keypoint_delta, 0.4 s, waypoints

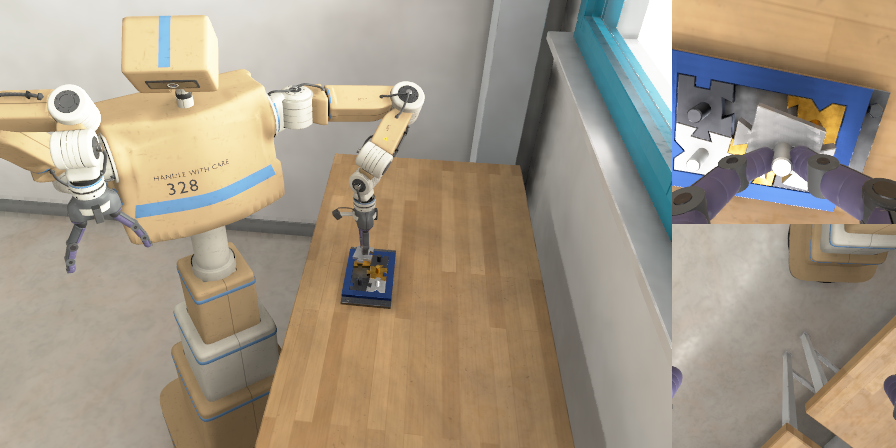R -451 749 869, 0 100 0, 87 0 50, 126, tips 0 -74 146, 0 74 147. L 68 1093 1284, 1 100 0, -9 0 100, 6, tips 0 11 145, 0 -12 146. Base. Camera 1186, -1 62 79, 100 1 0

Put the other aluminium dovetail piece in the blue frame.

R500500501500500500500499500 L492528476496500494503500507t500477487i500534480 B500500500
